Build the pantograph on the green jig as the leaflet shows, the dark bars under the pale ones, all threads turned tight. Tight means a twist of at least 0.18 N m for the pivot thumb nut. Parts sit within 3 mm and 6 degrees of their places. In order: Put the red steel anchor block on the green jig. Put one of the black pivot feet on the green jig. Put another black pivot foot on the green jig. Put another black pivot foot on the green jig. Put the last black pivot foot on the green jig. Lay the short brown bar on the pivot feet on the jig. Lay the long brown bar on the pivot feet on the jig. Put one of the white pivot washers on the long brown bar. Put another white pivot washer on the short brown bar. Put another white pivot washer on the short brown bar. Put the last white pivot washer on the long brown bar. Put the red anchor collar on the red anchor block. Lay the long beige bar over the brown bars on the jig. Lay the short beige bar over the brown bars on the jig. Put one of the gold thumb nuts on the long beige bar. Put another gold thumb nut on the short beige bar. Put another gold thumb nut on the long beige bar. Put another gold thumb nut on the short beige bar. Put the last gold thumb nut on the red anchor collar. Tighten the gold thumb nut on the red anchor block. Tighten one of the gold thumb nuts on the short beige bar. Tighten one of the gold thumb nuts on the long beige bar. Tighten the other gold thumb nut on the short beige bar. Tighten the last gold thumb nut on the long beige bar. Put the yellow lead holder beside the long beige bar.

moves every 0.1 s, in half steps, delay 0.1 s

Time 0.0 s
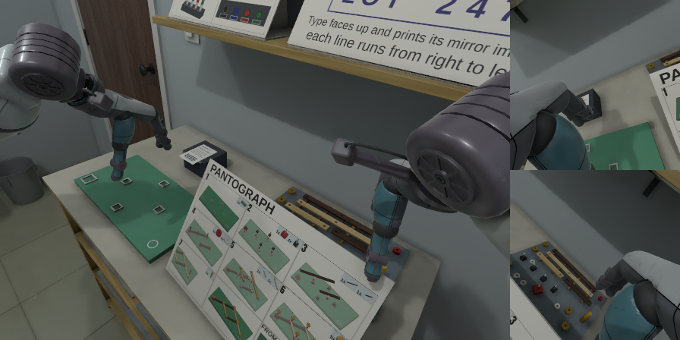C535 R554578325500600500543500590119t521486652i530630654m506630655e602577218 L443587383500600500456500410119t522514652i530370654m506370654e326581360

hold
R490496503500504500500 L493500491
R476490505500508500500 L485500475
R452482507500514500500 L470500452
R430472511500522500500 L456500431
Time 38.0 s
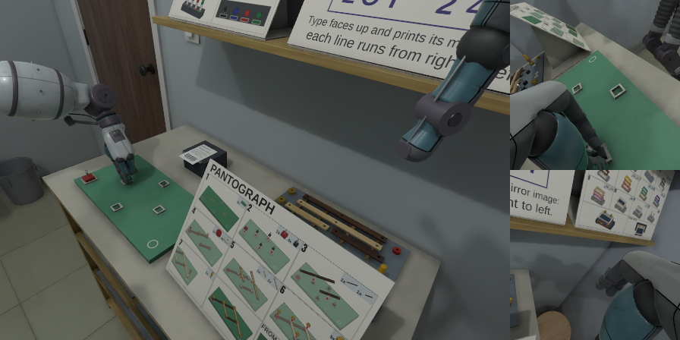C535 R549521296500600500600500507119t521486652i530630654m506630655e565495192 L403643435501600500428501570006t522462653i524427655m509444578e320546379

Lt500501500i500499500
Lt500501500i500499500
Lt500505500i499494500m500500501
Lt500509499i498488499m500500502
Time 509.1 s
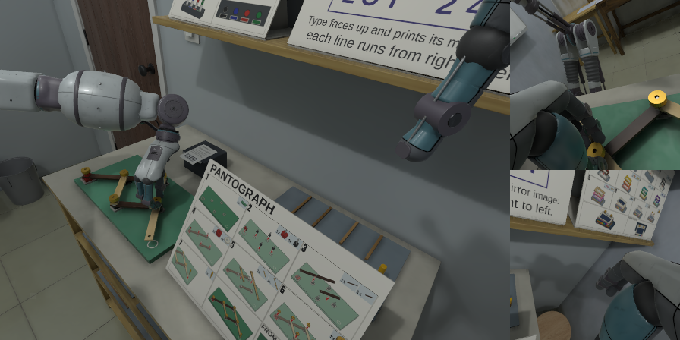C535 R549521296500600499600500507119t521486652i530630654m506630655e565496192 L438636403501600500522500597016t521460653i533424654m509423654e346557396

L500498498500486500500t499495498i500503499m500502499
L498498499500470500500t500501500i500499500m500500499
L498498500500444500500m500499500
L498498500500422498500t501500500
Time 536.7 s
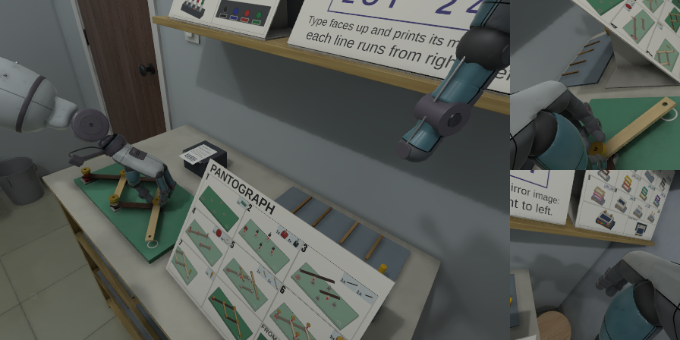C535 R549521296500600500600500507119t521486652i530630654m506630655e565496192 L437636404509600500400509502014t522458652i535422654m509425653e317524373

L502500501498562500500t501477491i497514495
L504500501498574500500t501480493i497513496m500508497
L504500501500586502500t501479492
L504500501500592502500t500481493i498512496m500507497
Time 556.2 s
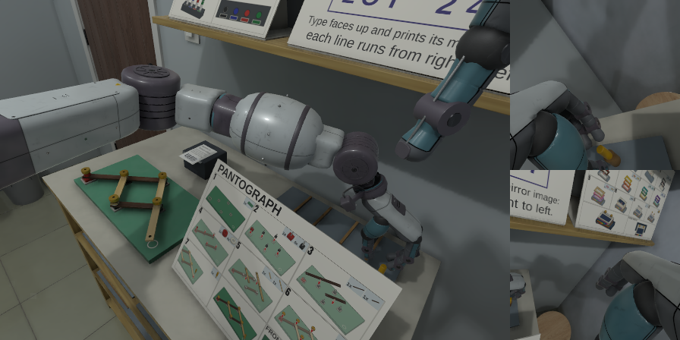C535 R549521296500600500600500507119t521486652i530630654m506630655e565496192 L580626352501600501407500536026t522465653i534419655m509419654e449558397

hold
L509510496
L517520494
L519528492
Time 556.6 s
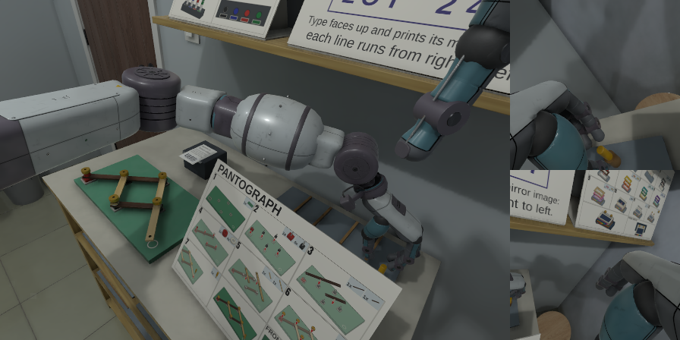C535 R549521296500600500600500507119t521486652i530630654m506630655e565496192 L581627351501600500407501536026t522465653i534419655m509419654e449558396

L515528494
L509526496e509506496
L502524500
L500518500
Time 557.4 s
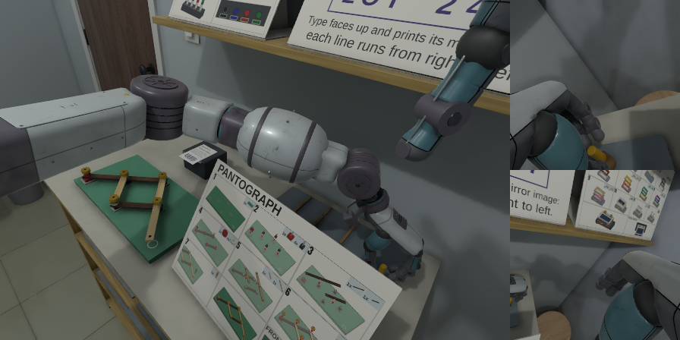C535 R549521296500600500600500507119t521486652i530630654m506630655e565496192 L584635350501600500407501536026t522465653i534419655m509419654e453562395

hold
Lt500497500i500504500m500503500
Lt500496500i500505500m500505500
Li500506500m500505500
Lt500497500i500506500m500505500
Lt500497501i500506500m500505500
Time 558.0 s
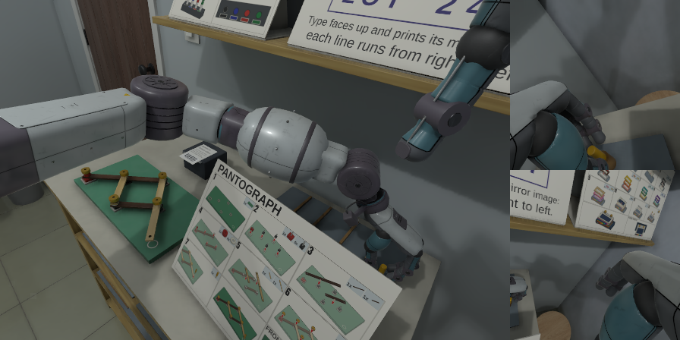C535 R549521296500600500600500507119t521486652i530630654m506630655e565496192 L584635350501600500407501536018t522462653i534424655m509423654e453562395

Li500506500m500505500
Lt499496500i500506500m500505500
Lt499494500i500506500m500505500
Lt500494500i500505500m500505500
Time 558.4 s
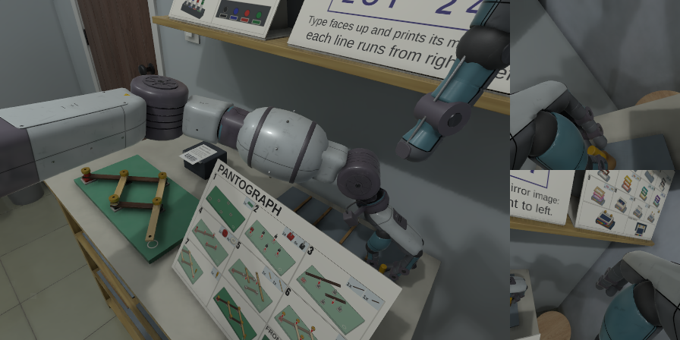C535 R549521296500600500600500507119t521486652i530630654m506630655e565496192 L584635350501600500407501536008t522459654i534431655m509429655e453562395

Lt500498499i499502499m500501499
Lt501494498i499502499m500502498
Lt501491497i499503498m500504497
Lt500493498i500502499m500504498
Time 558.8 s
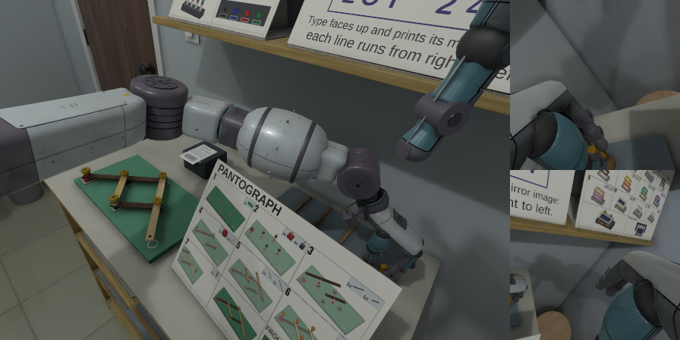C535 R549521296500600500600500507119t521486652i530630654m506630655e565496192 L584635350501600500407501536004t522457654i533434655m509431655e453562395

Lt500493498i499503499m499505498
hold
hold
L502482500
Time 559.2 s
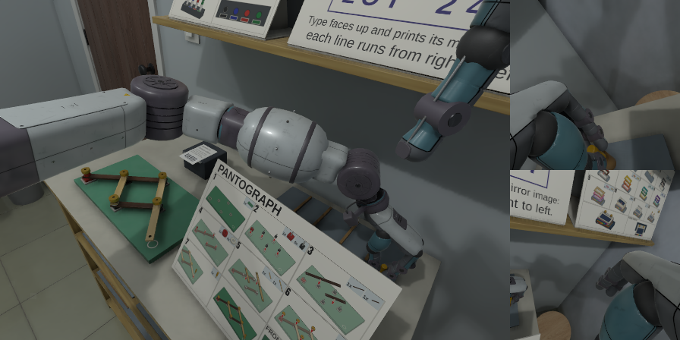C535 R549521296500600500600500507119t521486652i530630654m506630655e565496192 L584635350501600500407501536003t522456653i533434655m509431654e453562395

L500462500
L499446502
L492448508
L475458524e473476515
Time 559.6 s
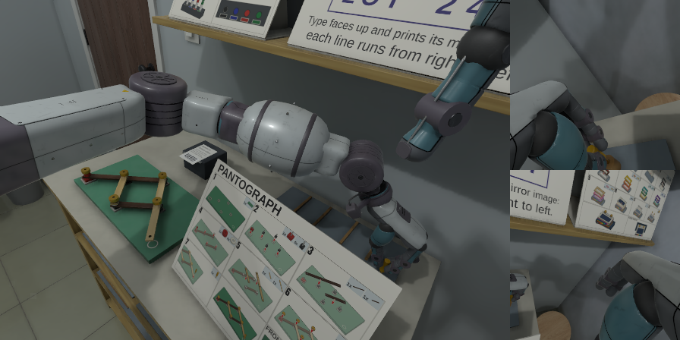C535 R549521296500600500600500507119t521486652i530630654m506630655e565496192 L584628350501600500407501536003t522456653i533434655m508431654e452560395

L455472545e450480524
L432482569e423492532
L415494583t500492498i500504499e406500536
L406500591t500493498i500503499e395502534
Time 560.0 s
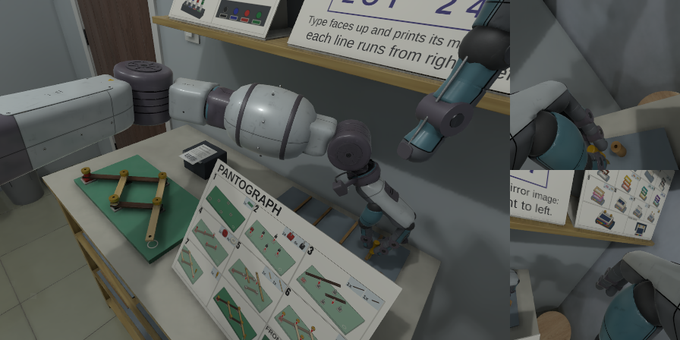C535 R549521296500600500600500507119t521486652i530630654m506630655e565496192 L576622359501600500407501536003t522456653i533434655m508431654e442556400

L404504590t500492498m500505498e396502530
L403504586t500491497i499503499e395502524
L400506585m500506498e393504518
L400504583e398500513
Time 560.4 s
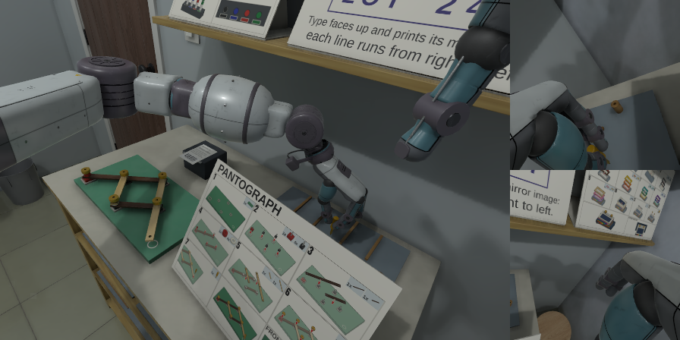C535 R549521296500600500600500507119t521486652i530630654m506630655e565496192 L556622377501600500407501536002t522455653i534435655m509431655e421557406

L395504580e399498509
L394502576e394500504
L391500572e395496500
L387500563e392496494
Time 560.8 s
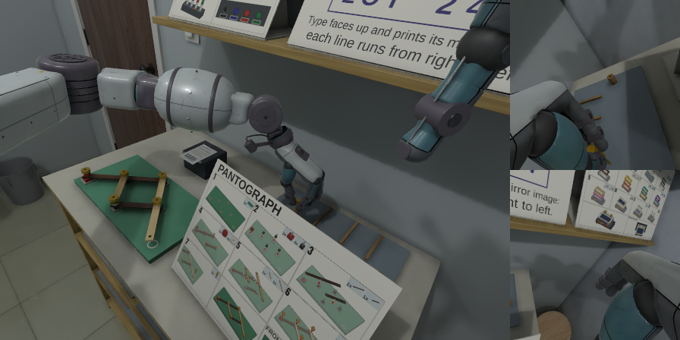C535 R549521296500600500600500507119t521486652i530630654m506630655e565496192 L535623394501600500407501536002t522455653i534435655m509431655e398557408

L384500556e393494490
L379500544e392490484
L374500533e386488477
L372498515e382488470
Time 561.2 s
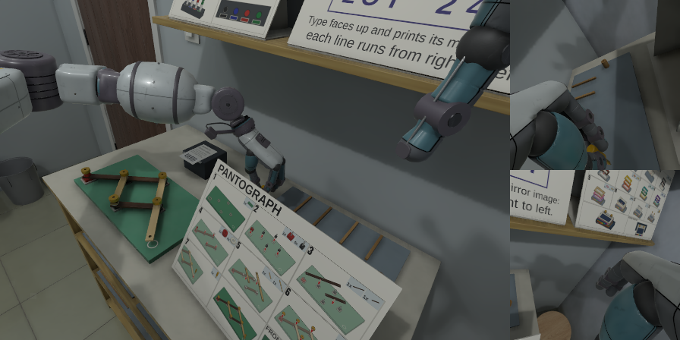C535 R549521296500600500600500507119t521486652i530630654m506630655e565496192 L511623405501600500407501536001t522455653i534435655m509431655e376555406

L372498499e383488463
L374500480e383484457
L377500465
L382502449
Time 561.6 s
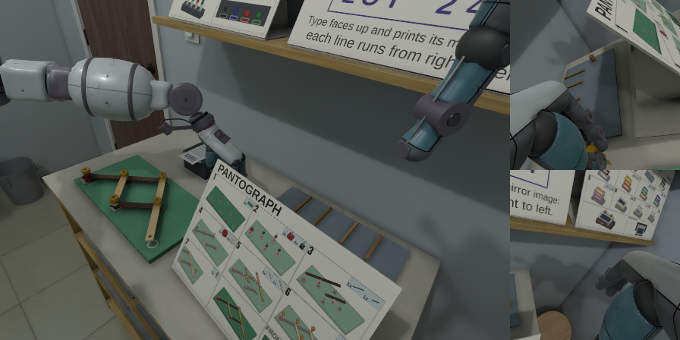C535 R549521296500600500600500507119t521486652i530630654m506630655e565496192 L484623406501600501407501536001t522455653i534435655m509431655e351552398

L387502436
L394502424e401478437
L403502418e406482431
L413502415e419482433
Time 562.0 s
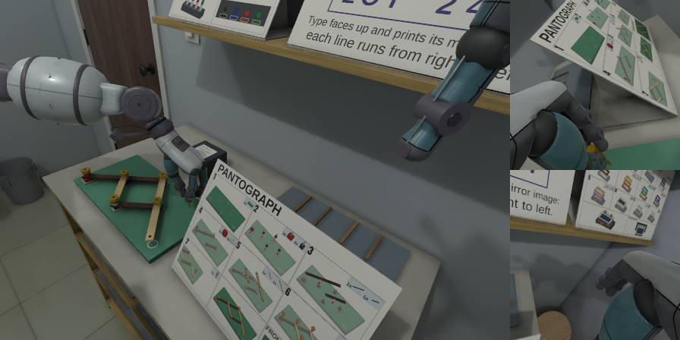C535 R549521296500600500600500507119t521486652i530630654m506630655e565496192 L461623394501600501407501536001t522455653i534435655m509431655e328548386

L423504417e430480436
L443502433e447484449
L463504453
L482502477t499491498m500507497
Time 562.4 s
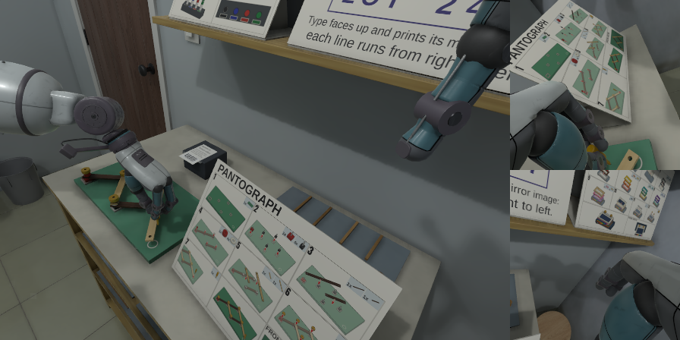C535 R549521296500600500600500507119t521486652i530630654m506630655e565496192 L445623377501600501407501536001t522455653i534435655m509431655e313544372

Lt499494498i500501499m500506497
hold
hold
L499500494500500498500
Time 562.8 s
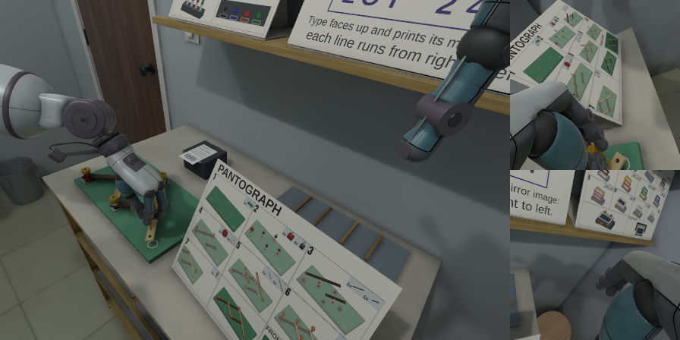C535 R549521296500600500600500507119t521486652i530630654m506630655e565496192 L443624374501600500407501536002t522456653i534435654m509431655e311543370

L495502489499500494500
L495504487501500494500
L495506489501500494500t499493498
L496510493
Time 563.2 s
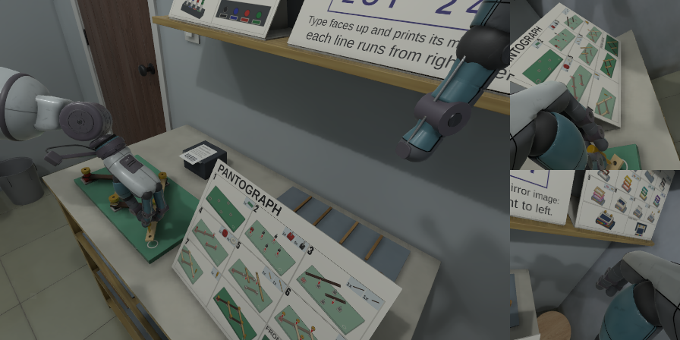C535 R549521296500600500600500507119t521486652i530630654m506630655e565496192 L442624373504600500407503536002t522456653i534435654m509431655e309543368

L498514499t499492498m499506497
L500518500
L500520502
L500524500i499502500
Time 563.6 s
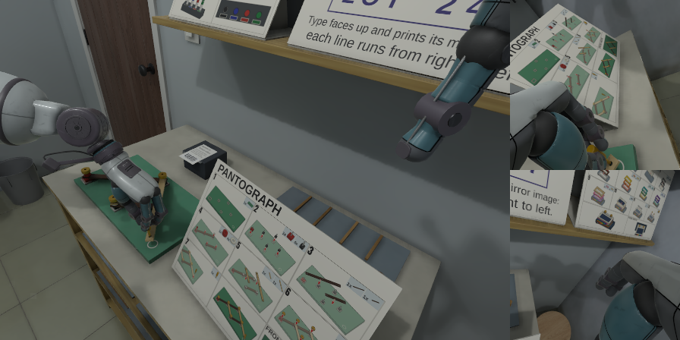C535 R549521296500600500600500507119t521486652i530630654m506630655e565496192 L442627372505600500407505536002t522456653i534435654m509432655e309542368

L500526500
L500522498t499492498
L500518500
L500512500
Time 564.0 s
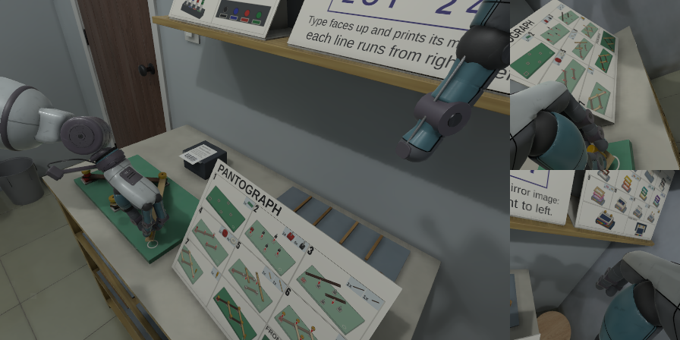C535 R549521296500600500600500507119t521486652i530630654m506630655e565496192 L442632372505600500407505536002t522456653i534435655m509432655e310542369

L500510500t499491497m500507497
hold
L500504500
hold
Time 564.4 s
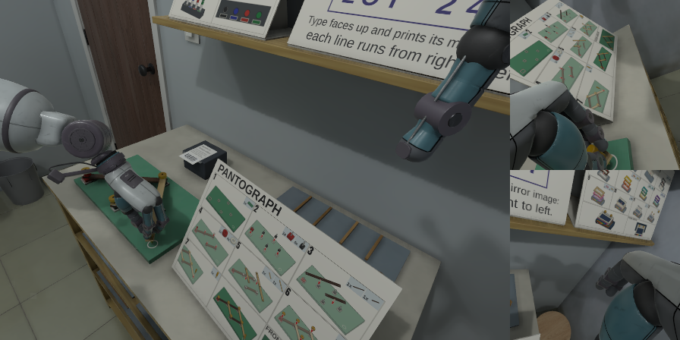C535 R549521296500600500600500507119t521486652i530630654m506630655e565496192 L442633372506600500407505536002t522456653i534435655m509432655e311542370

hold
hold
L502502500
L504502501
L504502501
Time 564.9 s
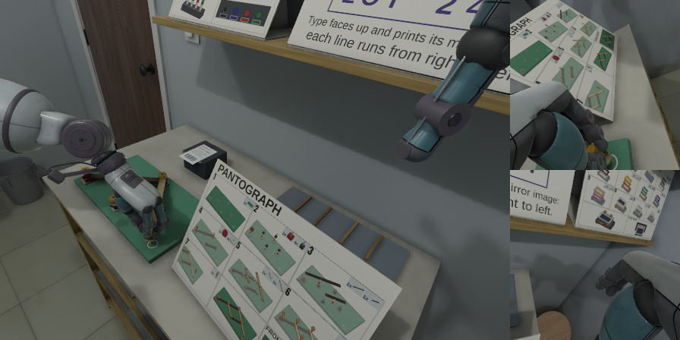C535 R549521296500600500600500507119t521486652i530630654m506630655e565496192 L442633372505600500407505536002t522456653i534435655m509432655e311542370

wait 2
Lt499495499i500501500m499503499
Lt500499500i500501500m500501500
Lt500501500i500499500m500499500
hold
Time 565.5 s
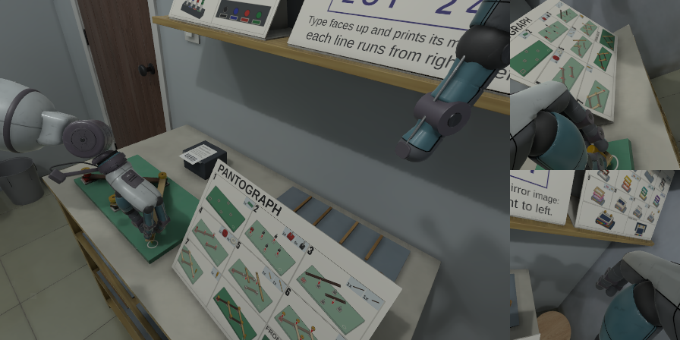C535 R549521296500600500600500507119t521486652i530630654m506630655e565496192 L442633372505600500407505536003t522457653i534436655m509432655e311542370

Lt500500499i500498500m500498500
Lt500501500i500498500m500498500
Lt500505500i500493500m500494500
Lt500509500i500486500m500489500
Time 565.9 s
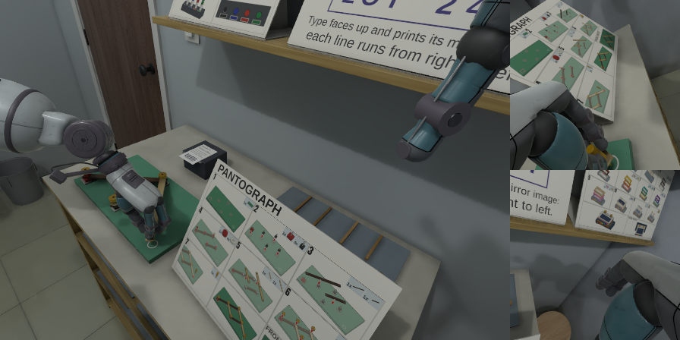C535 R549521296500600500600500507119t521486652i530630654m506630655e565496192 L443633372505600500407505536006t522459653i534434655m509430655e311542371

Lt500510500i500484500m500489500
Lt500509500i500488500m500491500
Lt500504500
Lt500501500
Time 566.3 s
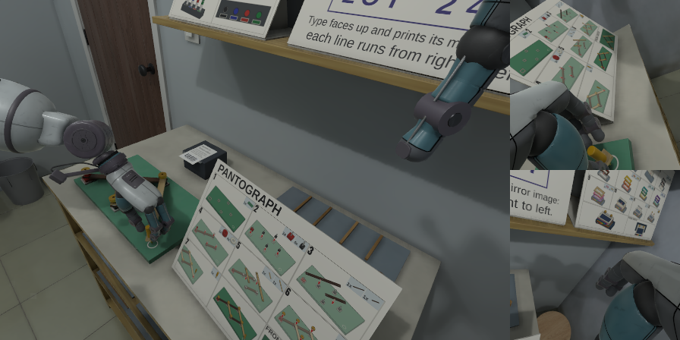C535 R549521296500600500600500507119t521486652i530630654m506630655e565496192 L443634372505600500407505536031t522469653i534417655m509417655e311542371

Lt500498500
hold
L500492500t500499500
L500478500
L507460496500504500500e495508495
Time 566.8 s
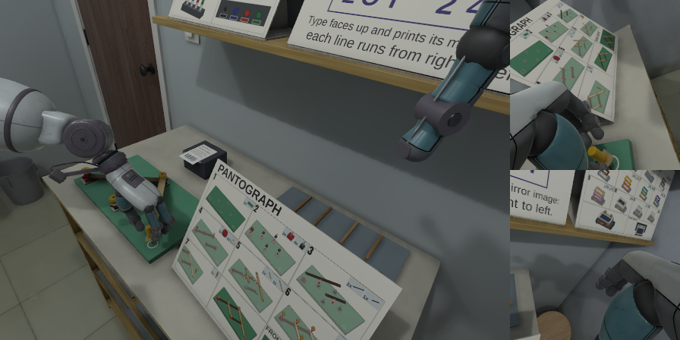C535 R549521296500600499600500507119t521486652i530630654m506630655e565496192 L443632372505600500407505536033t522469653i534415655m509415655e311542370

L518446490500508502500
L534436478500520502500
L550430466501534504500
L559428462499542506500
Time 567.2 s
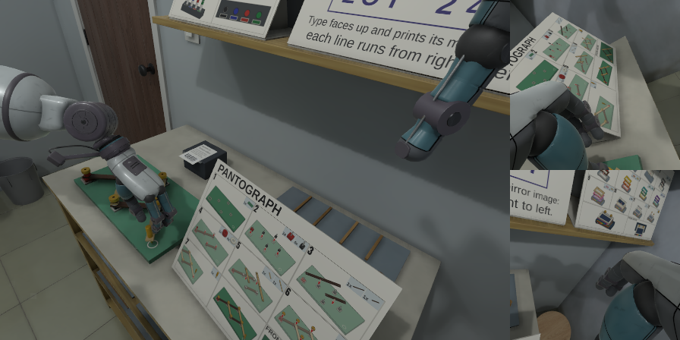C535 R549521296500600500600500507119t521486652i530630654m506630655e565496192 L447621369505600500411504545033t522469653i534415655m509415655e312544372

L559432462499542506500
L548446468499534504500
L533460476500522502500
L517476486500512502500
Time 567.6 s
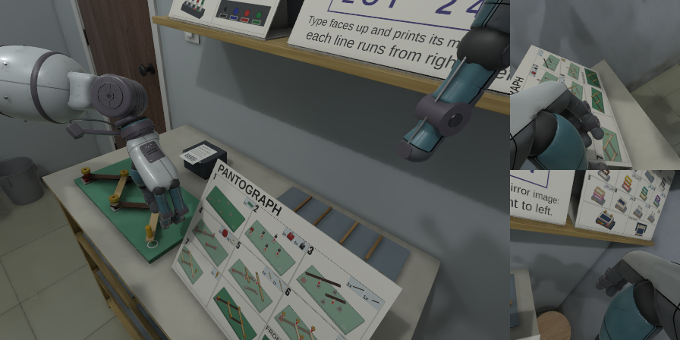C535 R549521296500600499600500507119t521486652i530630654m506630655e565496192 L458608362501600500426501567033t522469653i534415655m509415655e327547384

L506490492
hold
hold
hold
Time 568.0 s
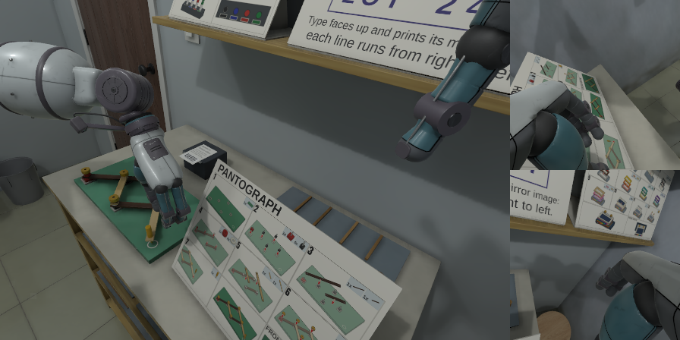C535 R549521296500600500600500507119t521486652i530630654m506630655e565496192 L459606360501600500428500569033t522469653i534415655m509415655e331548387

hold
hold
hold
hold
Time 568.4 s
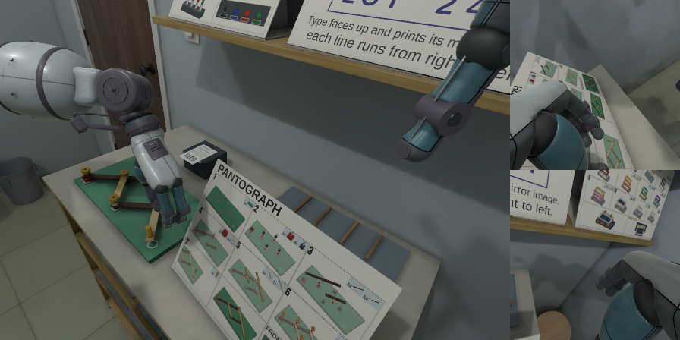C535 R549521296500600500600500507119t521486652i530630654m506630655e565496192 L459606360501600500428500569033t522469653i534415655m509415655e331548387

hold
hold
hold
hold
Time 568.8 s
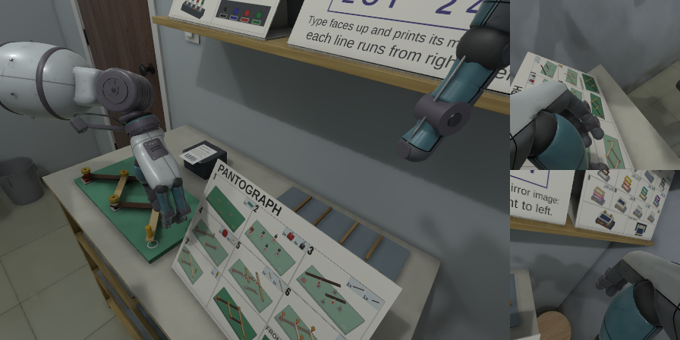C535 R549521296500600500600500507119t521486652i530630654m506630655e565496192 L459606360501600500428500569033t522469653i534415655m509415655e331548387

done
